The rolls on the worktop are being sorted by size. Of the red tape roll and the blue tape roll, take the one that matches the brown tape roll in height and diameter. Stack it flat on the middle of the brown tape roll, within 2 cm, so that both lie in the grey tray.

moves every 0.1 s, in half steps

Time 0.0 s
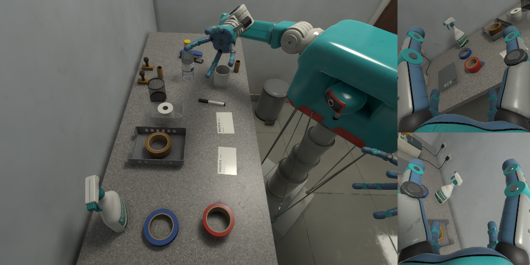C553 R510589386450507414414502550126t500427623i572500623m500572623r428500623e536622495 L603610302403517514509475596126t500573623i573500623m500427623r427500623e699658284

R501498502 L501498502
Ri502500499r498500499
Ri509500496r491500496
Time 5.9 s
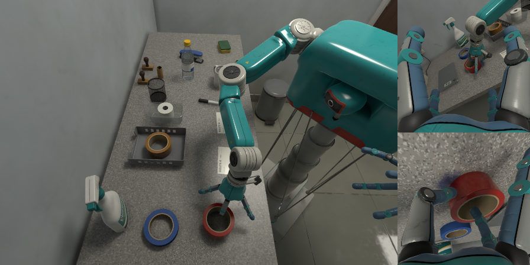C553 R528678307485594469459465416032t500478623i592500612m500523623r407500612e532620396 L603610302403518514509474596126t500573623i573500623m500427623r427500623e699658284

R501530502t500505500m500495500
R501522502t500505500m500495500
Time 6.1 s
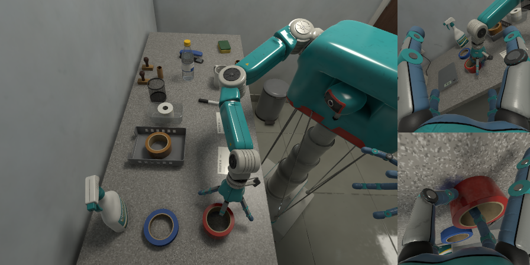C553 R528681307485594469459465416026t500481623i592500612m500520623r407500612e532622396 L603610302403518514509475596126t500573623i573500623m500427623r427500623e699658284

R501514502t500505500m500495500
R501506502t500505500m500495500
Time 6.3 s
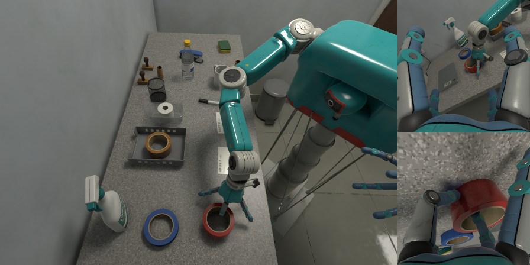C553 R528683307485594469459465416020t500484623i592500612m500517623r407500612e533623396 L603610302403518514509475596126t500573623i573500623m500427623r427500623e699658284

R501502502t500505500m500495500
Rt500505500m500495500
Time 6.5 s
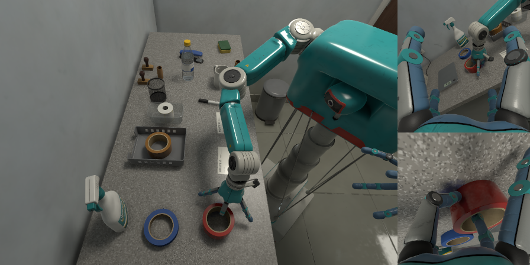C553 R528683307485594469459465416015t500487623i592500612m500515624r407500612e533624396 L603610302403518514509475596126t500573623i573500623m500427623r427500623e699658284

Rt500505500m500494500
Rt500502500m500498499
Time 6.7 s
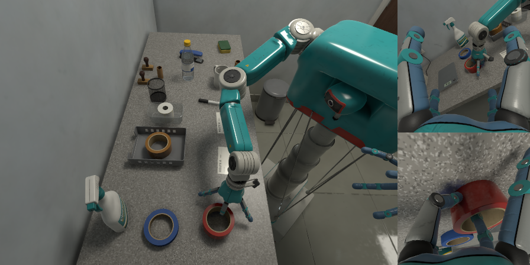C553 R528683307485594469459465416012t500489624i592500612m500514624r407500612e533624396 L603610302403518514509475596126t500573623i573500623m500427623r427500623e699658284

Rt500509494i503500498m500484491r498500498
Rt500519487i501500500m500471479r501500500
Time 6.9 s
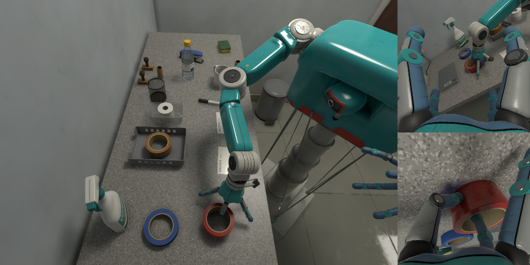C553 R528683307485594469459465416010t500490623i593500611m500513623r408500612e533624396 L603610302403518514509474596126t500573623i573500623m500427623r427500623e699658284

Rt500525481i497500502m500464469r503500502
Rt500523482i494500504r504500503
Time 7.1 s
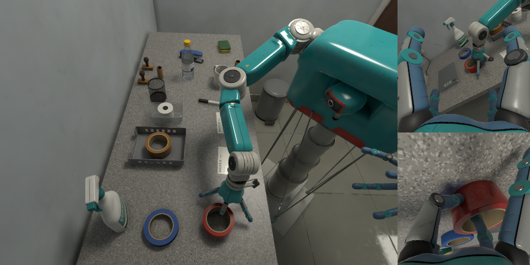C553 R528684307485594469459465416008t500491622i590500614m500512623r412500615e533624396 L603610302403518514509474596126t500573623i573500623m500427623r427500623e699658284

Rt500523483i495500504r503500502
Ri497500502
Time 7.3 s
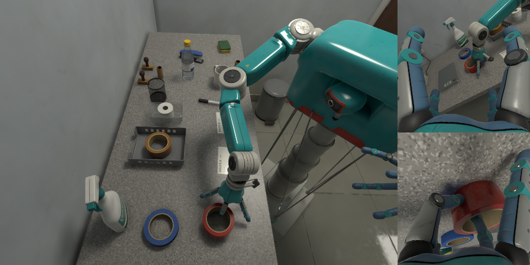C553 R528684307485594469459465416008t500491621i586500617m500513623r415500617e533624396 L603610302403518514509474596126t500573623i573500623m500427623r427500623e699658284

Rt500522484m500464469r501500500
hold
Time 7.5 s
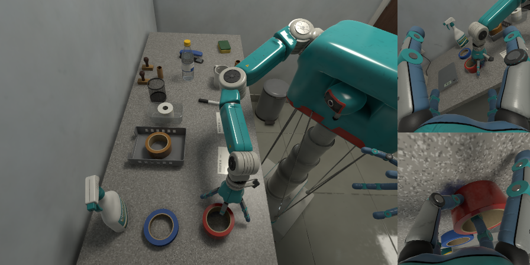C553 R528684307485594469459465416008t500491621i585500617m500513623r418500619e533624395 L603610302403518514509474596126t500573623i573500623m500427623r427500623e699658284

R503494501i498500501
Ri497500502
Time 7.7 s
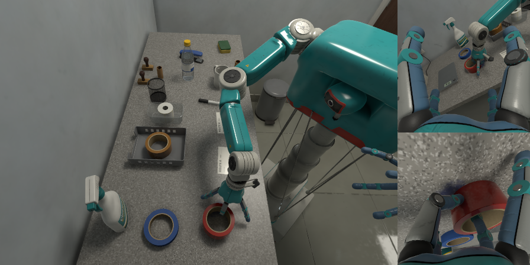C553 R528683307485594469459465416008t500491621i584500618m500513623r419500620e533624395 L603610302403518514509474596126t500573623i573500623m500427623r427500623e699658284

hold
Ri497500502
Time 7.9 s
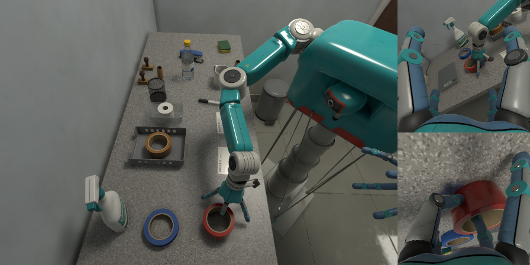C553 R528683307485594469459465416008t500491621i583500619m500513623r419500620e533624395 L603610302403518514509474596126t500573623i573500623m500427623r427500623e699658284

Ri499500501
hold
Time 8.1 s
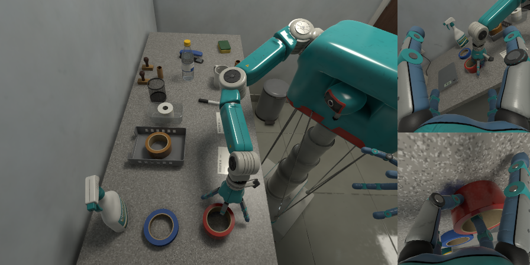C553 R528683307485594469459465416008t500491621i582500619m500513623r419500620e533624395 L603610302403518514509474596126t500573623i573500623m500427623r427500623e699658284

R500488500i501500499
R500476500i502500498
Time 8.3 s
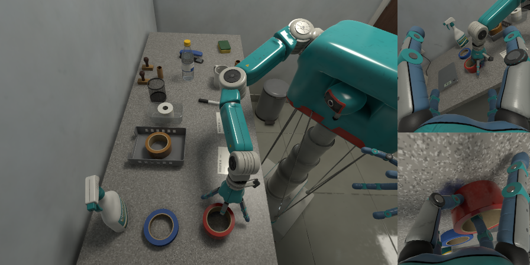C553 R528682307485594469459465416008t500491621i582500620m500513623r419500620e533623395 L603610302403518514509474596126t500573623i573500623m500427623r427500623e699658284

R499456503
R499436506
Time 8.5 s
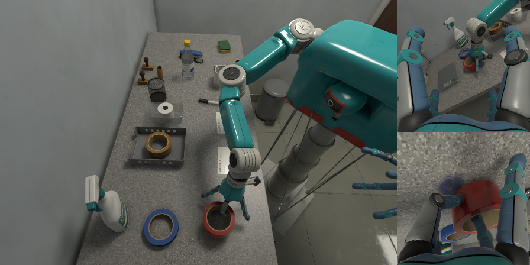C553 R528677307485594469459465416008t500491621i580500620m500513623r419500620e532622396 L603610302403518514509474596126t500573623i573500623m500427623r427500623e699658284

R491422516500504500500
R476416533500508500500
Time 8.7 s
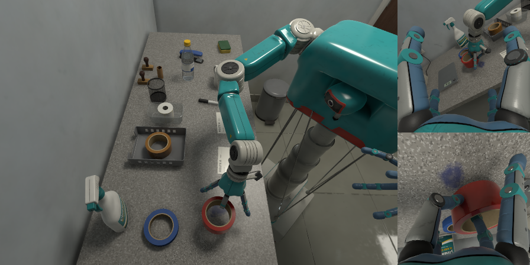C553 R526669309484594469458465416008t500491621i580500620m500513623r419500620e530618397 L603610302403518514509474596126t500573623i573500623m500427623r427500623e699658284

R461424550499514498500e464462546
R448442566499518498500e460464558
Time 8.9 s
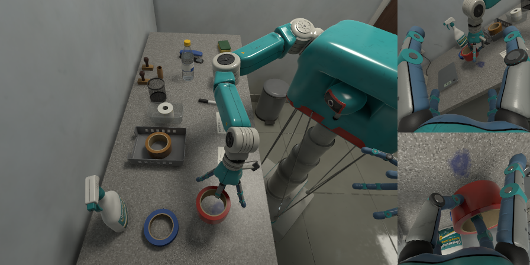C553 R521661315483594470453465419008t500491621i580500620m500513623r419500620e526614402 L603610302403518514509474596126t500573623i573500623m500427623r427500623e699658284

R440460576500520500500
R439474582502520499500
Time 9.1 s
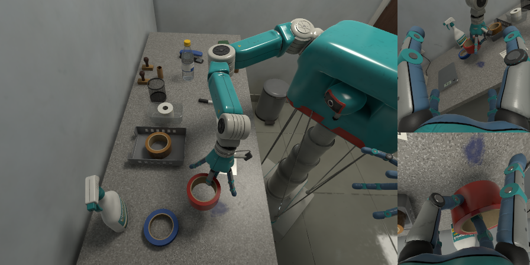C553 R515658324481594472447466423008t500491621i580500620m500513623r419500620e522611409 L603610302403518514509474596126t500573623i573500623m500427623r427500623e699658284

R438482583502520499500
R436486584500522500500
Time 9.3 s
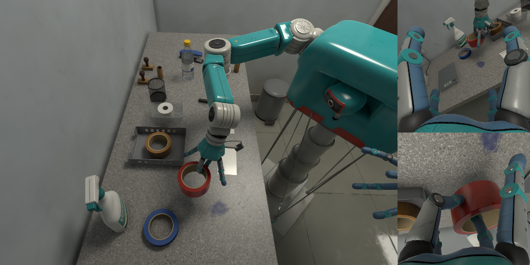C553 R508657333479594474441466427008t500491621i580500620m500513623r419500620e519610417 L603610302403518514509474596126t500573623i573500623m500427623r427500623e699658284

R437490581500522500500
R437492581500520500500
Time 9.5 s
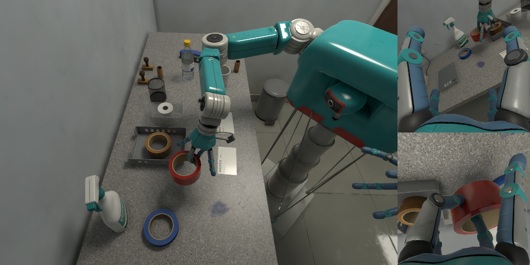C553 R501656342477594475435466432008t500491621i580500620m500513623r419500620e517609425 L603610302403518514509474596126t500573623i573500623m500427623r427500623e699658284

R436496584500520500500t500521485m500464468
R436498584500522500500e491490566
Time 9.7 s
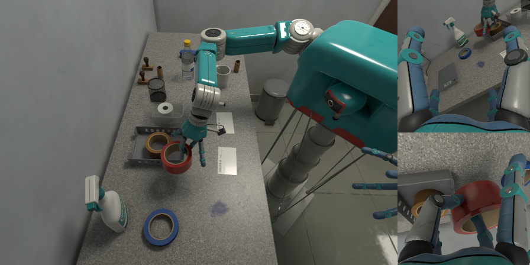C553 R493656351475594477430466437008t500491621i580500620m500513623r419500620e515609433 L603610302403518514509474596126t500573623i573500623m500427623r427500623e699658284

R436500584498522501500e495490564
R436502584499522503500e499494566
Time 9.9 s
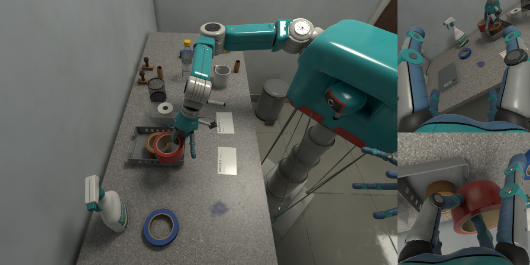C553 R486656360473594479425466443008t500491621i580500620m500512623r419500620e515608440 L603610302403518514509474596126t500573623i573500623m500427623r427500623e699658284

R440504579499520503500e500494553
R450506565498516501500
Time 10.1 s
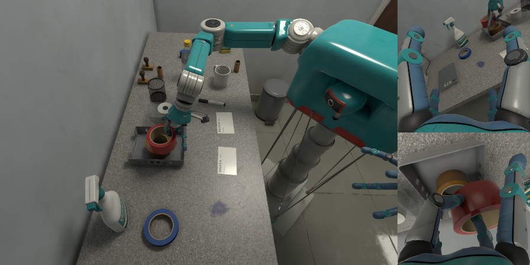C553 R480657368471594481421465449008t500491621i580500620m500512623r419500620e515607446 L603610302403518514509474596126t500573623i573500623m500427623r427500623e699658284

R461508550498512501500
R473512535499510503500
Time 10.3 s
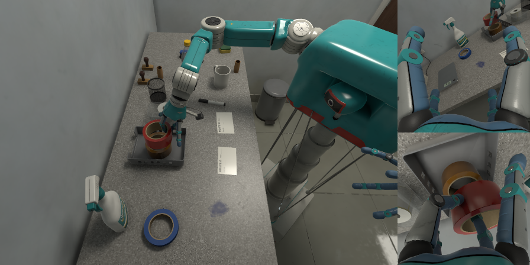C553 R476659373470594482419465452008t500491621i580500620m500512623r419500620e515607450 L603610302403518514509474596126t500573623i573500623m500427623r427500623e699658284

R486510522
R495504511500502500500
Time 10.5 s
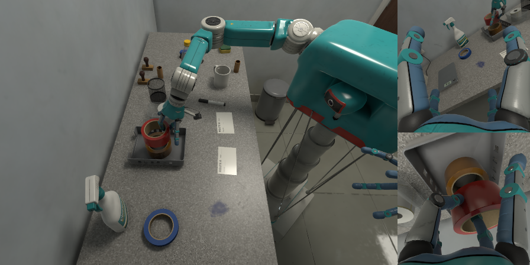C553 R475660374469594482419465454008t500491621i580500620m500512623r419500620e515608452 L603610302403518514509474596126t500573623i573500623m500427623r427500623e699658284

hold
hold
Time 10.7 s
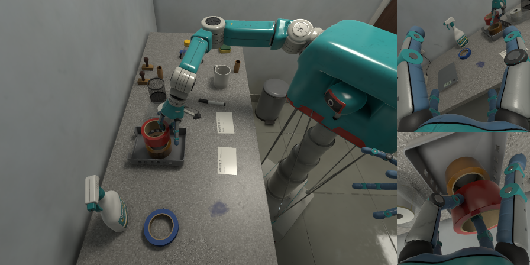C553 R475660374470594482418465454008t500491621i580500620m500512623r419500620e515608452 L603610302403518514509474596126t500573623i573500623m500427623r427500623e699658284

hold
hold
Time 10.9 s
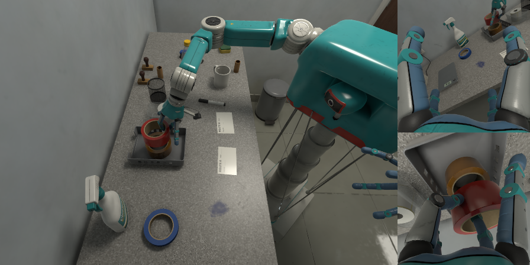C553 R475660374470594482418465454008t500491621i580500620m500512623r419500620e515608452 L603610302403518514509475596126t500573623i573500623m500427623r427500623e699658284

hold
R502498499
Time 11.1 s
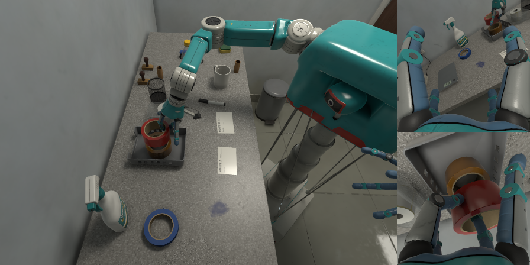C553 R475660374470594482419465454008t500491621i580500620m500512623r419500620e515608452 L603610302403518514509475596126t500573623i573500623m500427623r427500623e699658284

hold
hold
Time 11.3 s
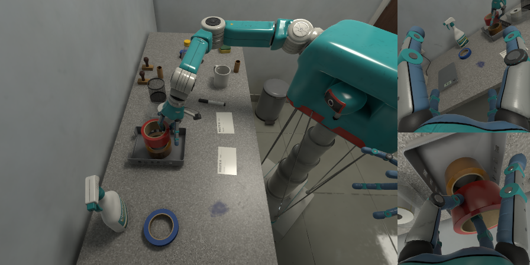C553 R475661374470594482419465454008t500491621i580500620m500512623r419500620e515608451 L603610302403518514509475596126t500573623i573500623m500427623r427500623e699658284

Rm500463467
hold
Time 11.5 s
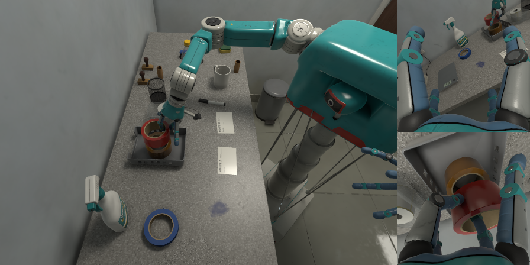C553 R475661374470594482419465454008t500491621i580500620m500512623r419500620e515608451 L603610302403518514509475596126t500573623i573500623m500427623r427500623e699658284

R501498502
R501510502501500502500
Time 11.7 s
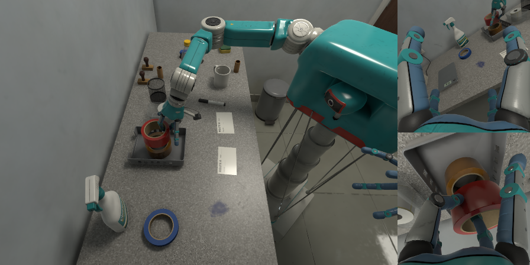C553 R475661374470594482419465454008t500491621i580500620m500512623r419500620e515608452 L603610302403518514509475596126t500573623i573500623m500427623r427500623e699658284

R504522502502500503500
R504528502504500502500
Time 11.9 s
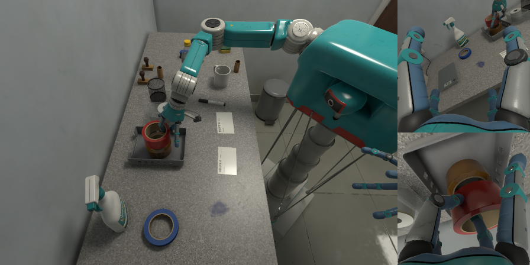C553 R475663374469594483419465453008t500491621i580500620m500512623r419500620e515609451 L603610302403518514509475596126t500573623i573500623m500427623r427500623e699658284

R503528501504500502500
R501524502
